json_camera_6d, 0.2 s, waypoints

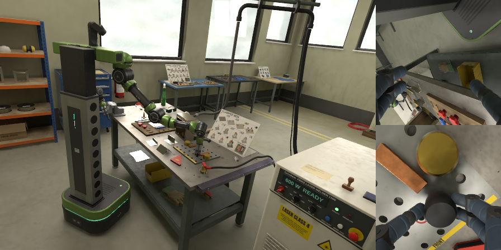R 76 209 1747, -11 93 35, -10 34 -93, 35, tips 0 -26 144, 12 26 146, -12 28 146. L -731 -79 2085, 40 88 -25, -10 31 94, 89, tips 0 54 145, 12 -53 147, -12 -53 147. Base. Camera 1617, 10 -93 -36
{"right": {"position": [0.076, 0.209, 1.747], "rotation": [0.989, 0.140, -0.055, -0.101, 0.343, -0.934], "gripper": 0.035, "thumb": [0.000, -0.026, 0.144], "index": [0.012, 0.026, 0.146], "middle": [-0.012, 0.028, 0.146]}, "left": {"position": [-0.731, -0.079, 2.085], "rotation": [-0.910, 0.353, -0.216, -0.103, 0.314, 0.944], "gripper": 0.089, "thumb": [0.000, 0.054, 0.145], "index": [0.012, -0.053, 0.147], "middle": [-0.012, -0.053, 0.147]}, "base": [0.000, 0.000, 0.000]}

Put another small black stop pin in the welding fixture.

{"right": {"position": [0.076, 0.218, 1.752], "rotation": [0.988, 0.142, -0.054, -0.100, 0.338, -0.936], "gripper": 0.020, "thumb": [0.000, 0.004, 0.131], "index": [0.012, 0.000, 0.136], "middle": [-0.012, -0.001, 0.136]}, "left": {"position": [-0.731, -0.079, 2.085], "rotation": [-0.910, 0.353, -0.217, -0.102, 0.315, 0.944], "gripper": 0.089, "thumb": [0.000, 0.054, 0.145], "index": [0.012, -0.053, 0.147], "middle": [-0.012, -0.053, 0.147]}, "base": [0.000, 0.000, 0.000]}
